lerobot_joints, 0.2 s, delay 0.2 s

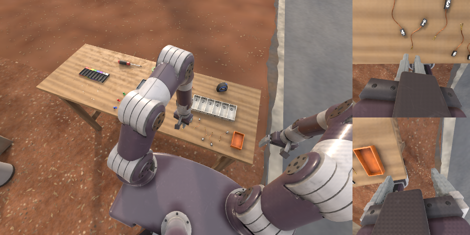R joints 24 29 36 91 0 24 -24, 405 -343 117, 0 0 -100, 0 -100 0, 94. L joints -10 37 29 104 -1 10 -1, 390 131 71, -1 0 -100, -20 -98 0, 15. Torso joints 776. Camera 5 23 836, 47 18 -86, 36 -93 0
{"right_j1.pos": 24.1, "right_j2.pos": 29.0, "right_j3.pos": 35.8, "right_j4.pos": 91.4, "right_j5.pos": 0.0, "right_j6.pos": 23.8, "right_j7.pos": -24.2, "right_grip.pos": 100, "left_j1.pos": -9.9, "left_j2.pos": 37.4, "left_j3.pos": 29.4, "left_j4.pos": 103.8, "left_j5.pos": -0.6, "left_j6.pos": 9.6, "left_j7.pos": -1.0, "left_grip.pos": 16, "t1.pos": 776.4}

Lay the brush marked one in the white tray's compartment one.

{"right_j1.pos": 24.1, "right_j2.pos": 29.0, "right_j3.pos": 35.8, "right_j4.pos": 91.4, "right_j5.pos": 0.0, "right_j6.pos": 23.8, "right_j7.pos": -24.1, "right_grip.pos": 100, "left_j1.pos": -9.9, "left_j2.pos": 41.7, "left_j3.pos": 30.4, "left_j4.pos": 100.8, "left_j5.pos": -1.1, "left_j6.pos": 7.5, "left_j7.pos": -2.1, "left_grip.pos": 16, "t1.pos": 776.4}
